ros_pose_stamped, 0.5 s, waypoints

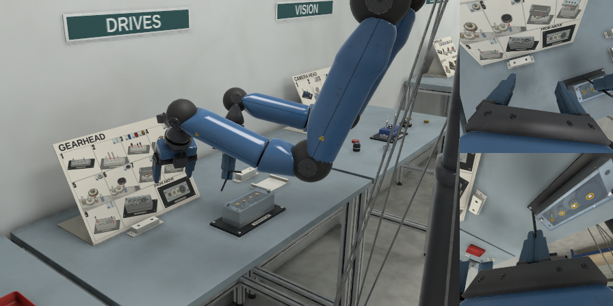R 493 46 151, -5 39 -92, -77 -61 -22, 5. L 587 194 194, 37 -33 -87, -67 -74 0, 80. Base. Camera -66 1217 677, 40 -85 -33, -91 -42 -1
right_pose: {position: {x: 0.4934, y: 0.0462, z: 0.1506}, orientation: {x: -0.890, y: 0.410, z: 0.104, w: 0.169}}
right_gripper: {position: 0.0047}
left_pose: {position: {x: 0.5869, y: 0.1938, z: 0.1945}, orientation: {x: 0.902, y: -0.346, z: 0.243, w: 0.092}}
left_gripper: {position: 0.0804}
base: {forward: 0.0000, left: 0.0000, turn_left: 0.000}

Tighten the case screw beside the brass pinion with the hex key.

right_pose: {position: {x: 0.4891, y: 0.0584, z: 0.1462}, orientation: {x: -0.859, y: 0.330, z: 0.364, w: 0.143}}
right_gripper: {position: 0.0003}
left_pose: {position: {x: 0.5870, y: 0.1934, z: 0.1944}, orientation: {x: 0.902, y: -0.346, z: 0.243, w: 0.092}}
base: {forward: 0.0000, left: 0.0001, turn_left: 0.000}
